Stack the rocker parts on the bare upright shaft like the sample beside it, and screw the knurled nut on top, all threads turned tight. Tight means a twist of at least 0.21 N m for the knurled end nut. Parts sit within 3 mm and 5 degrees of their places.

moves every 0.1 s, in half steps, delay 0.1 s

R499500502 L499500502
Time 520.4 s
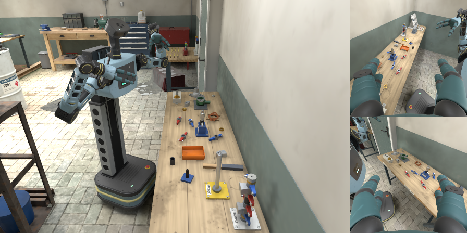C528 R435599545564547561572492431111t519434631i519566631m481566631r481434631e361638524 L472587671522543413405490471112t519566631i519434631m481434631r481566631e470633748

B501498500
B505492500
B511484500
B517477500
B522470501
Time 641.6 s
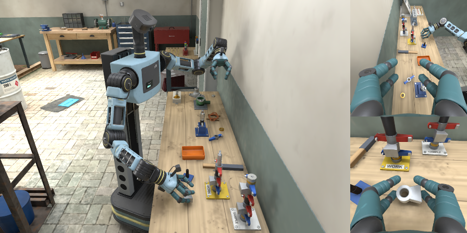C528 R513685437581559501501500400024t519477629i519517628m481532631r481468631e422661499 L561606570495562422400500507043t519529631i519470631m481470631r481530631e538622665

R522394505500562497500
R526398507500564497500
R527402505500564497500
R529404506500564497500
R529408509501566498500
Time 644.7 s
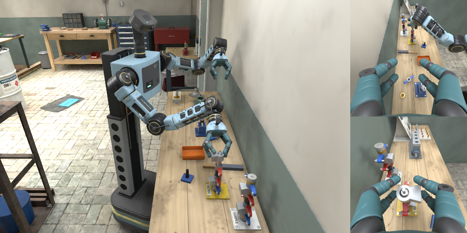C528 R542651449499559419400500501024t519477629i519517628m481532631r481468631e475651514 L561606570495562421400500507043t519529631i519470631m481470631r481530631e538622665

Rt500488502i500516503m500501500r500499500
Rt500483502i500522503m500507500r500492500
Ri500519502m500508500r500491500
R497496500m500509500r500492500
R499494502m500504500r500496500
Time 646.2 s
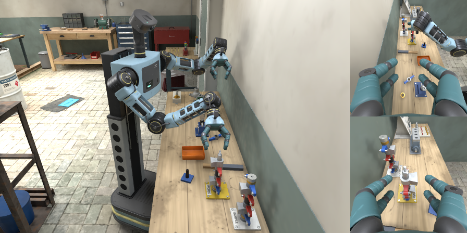C528 R542649463500559419400500501064t519460631i519540631m481541631r481459631e475652521 L562606570495562421400500507043t519529631i519470631m481470631r481530631e538622665

hold
hold
R496518529497484500500t500506500i500495500m500494500r500506500
R497538561494466500500t500501500i500498500m500498500r500502500
R498554591494448500500t500505500i500492500m500492500r500508500e417562529
R498562607494440500500t500505500i500495500m500495500r500505500e404562528
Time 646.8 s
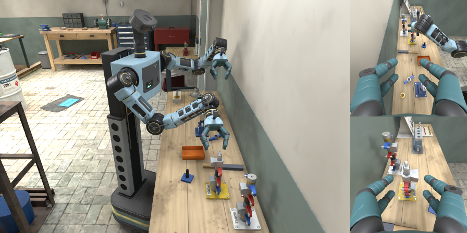C528 R542651467506558418400500493059t519463631i519538631m481538631r481462631e472655522 L562606570495562421400500507043t519529631i519470631m481470631r481530631e538622665

R500566613496434502500t500505500i500495500m500495500r500505500e400554524
R504568617499434502500t500505500i500495500m500495500r500505500e404544520
R510566620503432503500t500503499i500495499m500495499r500505499e413534515
R515564624506432505500t500507499i500488498m500488498r500512498e426524510
R522560627508432507500t500502500i500496500m500497500r500503500e444516507
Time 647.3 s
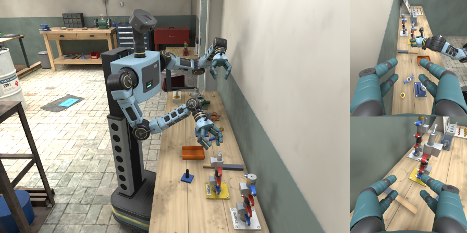C528 R544666493544556430416498446045t519469631i519531631m481531631r481469631e449667528 L561606570495562421400500507043t519529631i519470631m481470631r481530631e538622665

R528554630511434509500i500501500m500501500r500499500e465508504
R535548634512436513500m500504501r500496501e490502505
R541542636516438519500t500499500e515498510
R548534637517442523500t500499500e541490517
R553526638516446527500e561482524
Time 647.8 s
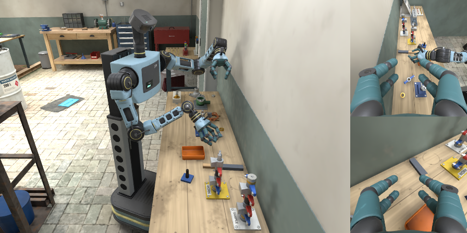C528 R551677521564566460449497414042t519471631i519529631m481529631r481471631e447668530 L561606570495562421400500507043t519529631i519470631m481470631r481530631e538622665

R557516639516448530500e584472522
R557510639515452534500e604458502
R550506625514458536500e608448488
R537502604511468533500e601444484
R520500565507478522500e567458489
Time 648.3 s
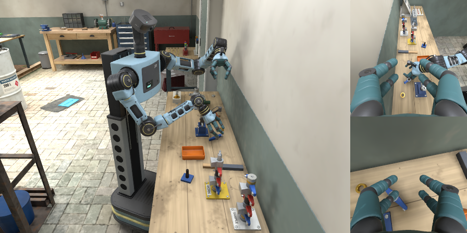C528 R563681550556582488481499402043t519470631i519530631m481530631r481470631e466660531 L562606570495562421400500507043t519529631i519470631m481470631r481530631e538622665

hold
hold
hold
R498498499502500501500
hold
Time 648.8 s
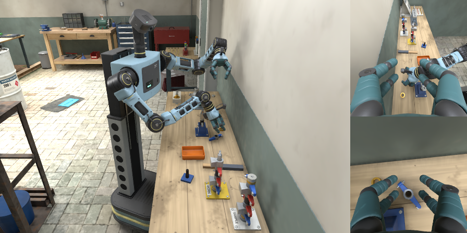C528 R564681557550586494488500401043t519470631i519530631m481530631r481470631e470657530 L561606570495562421400500507043t519529631i519470631m481470631r481530631e538622665

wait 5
R497500497
hold
hold
R498498499
hold
hold
R489528501
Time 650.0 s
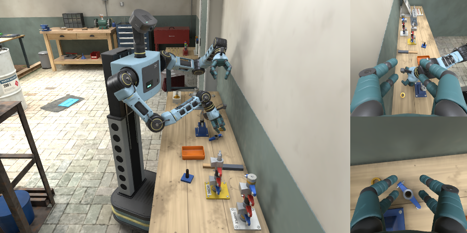C528 R565681556549587494488500401043t519470631i519530631m481530631r481470631e470657530 L561606570495562421400500507043t519529631i519470631m481470631r481530631e538622665

R483556501500498500500
R482572503
R486566501t500506500i500494500m500494500r500506500
R492546501500498500500t500512500i500488500m500488500r500512500
R494526500t500512500m500488500r500512500
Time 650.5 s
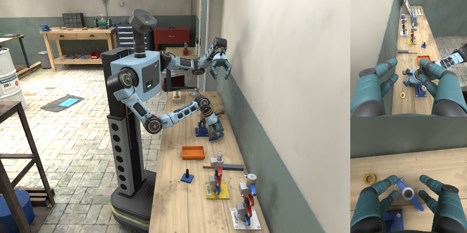C528 R562692557549587494489500401039t519473631i519528631m481528631r481472631e466660530 L561606570495562421400500507043t519529631i519470631m481470631r481530631e538622665

R497510500m500492500r500508500
R498506499t500501499i500497499m500496499r500504499
Rt500503498i500493497m500491496r500510496
Rt500506497i500488495m500485494r500516494
hold
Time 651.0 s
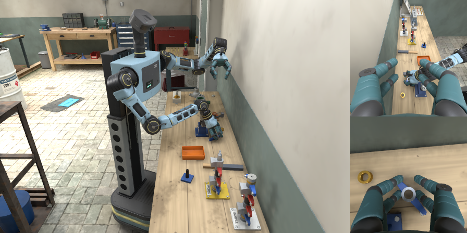C528 R562695557549587495489500401017t519483630i519516629m481521631r481479631e465660530 L561606570495562421400500507043t519529631i519470631m481470631r481530631e538622665

Ri500493497
Ri500498499
hold
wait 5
R496474486500496497500
R496448468500490497500e503498469
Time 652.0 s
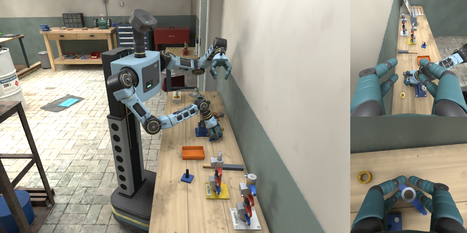C528 R562694557549587495490500401003t519488628i519508626m481521631r481480631e465660530 L562606570495562421400500507043t519529631i519470631m481470631r481530631e538622665

R495426435500482497500e502496446
R493420407500474497500e499492428
R493420386500468497500e495488417
R494420376498464496500e495482411
R493422373500462494500
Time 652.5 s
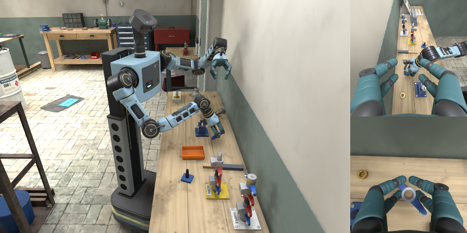C528 R562681541551586503505500400003t519488628i519508626m481521631r481479631e465660520 L561606570495562421400500507043t519529631i519470631m481470631r481530631e538622665

R492422372500464494500
R491422373500464497500
R491420373500464497500
R491420373500464497500
R489420375500466497500
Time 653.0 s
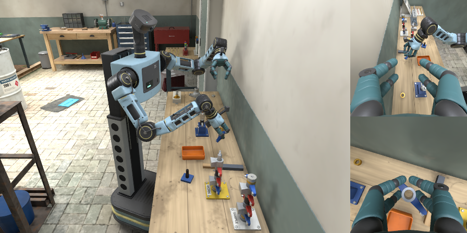C528 R561663512551584518534500406003t519488628i519508626m481521631r481479631e464652499 L561606570495562421400500507043t519529631i519470631m481470631r481530631e538622665

R488418376500468497500
R487418378500468497500
R484418378500468500500
R481418378500468500500
R477420377500470500500
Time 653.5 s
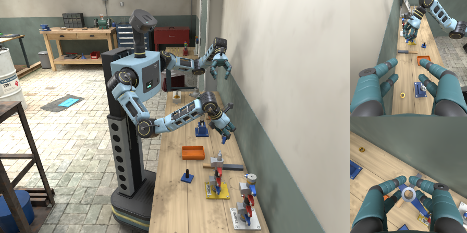C528 R558647486546584530556500417003t519488628i519508626m481521631r481480631e468638487 L561606570495562421400500507043t519529631i519470631m481470631r481530631e538622665

R471426375497470500500
R462438375496470502500
R455454377496472505500
R452478393495476506500
R454498415493482508500
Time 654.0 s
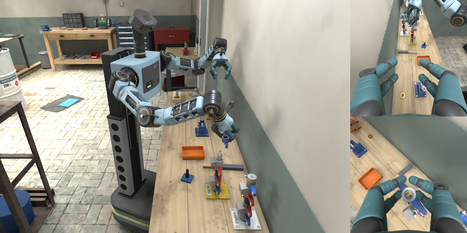C528 R552636463538584538571500429003t519488628i519508626m481521631r481480631e472622480 L561606570495562421400500507043t519529631i519470631m481470631r481530631e538622665

R465506449
hold
hold
hold
hold
